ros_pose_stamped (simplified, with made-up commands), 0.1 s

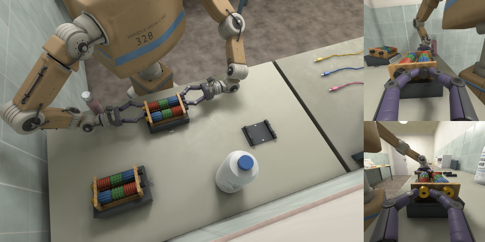R 189 -220 74, 50 86 0, 86 -50 -3, 18, tips 0 -19 146, 0 16 147. L 286 -49 74, -50 -86 0, -86 50 -4, 17, tips 0 16 146, 0 -17 146. Base. Camera 628 -444 882, -30 33 -90, 75 66 0
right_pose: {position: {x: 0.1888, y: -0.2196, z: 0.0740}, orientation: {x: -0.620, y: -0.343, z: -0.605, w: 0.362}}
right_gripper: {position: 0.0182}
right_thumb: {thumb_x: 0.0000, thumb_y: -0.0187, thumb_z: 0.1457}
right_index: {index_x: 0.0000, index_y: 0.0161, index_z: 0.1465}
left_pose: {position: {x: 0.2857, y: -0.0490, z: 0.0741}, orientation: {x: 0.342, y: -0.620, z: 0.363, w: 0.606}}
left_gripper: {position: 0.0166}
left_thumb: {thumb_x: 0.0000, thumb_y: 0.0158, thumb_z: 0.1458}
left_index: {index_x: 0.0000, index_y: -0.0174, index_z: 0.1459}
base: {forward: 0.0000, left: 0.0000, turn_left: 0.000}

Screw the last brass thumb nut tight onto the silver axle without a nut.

right_pose: {position: {x: 0.1889, y: -0.2199, z: 0.0743}, orientation: {x: -0.680, y: -0.191, z: -0.507, w: 0.494}}
right_gripper: {position: 0.0030}
right_thumb: {thumb_x: 0.0000, thumb_y: -0.0036, thumb_z: 0.1395}
right_index: {index_x: 0.0000, index_y: -0.0053, index_z: 0.1371}
left_pose: {position: {x: 0.2866, y: -0.0485, z: 0.0742}, orientation: {x: 0.190, y: -0.680, z: 0.493, w: 0.508}}
left_gripper: {position: 0.0019}
left_thumb: {thumb_x: 0.0000, thumb_y: 0.0007, thumb_z: 0.1393}
left_index: {index_x: 0.0000, index_y: 0.0029, index_z: 0.1372}
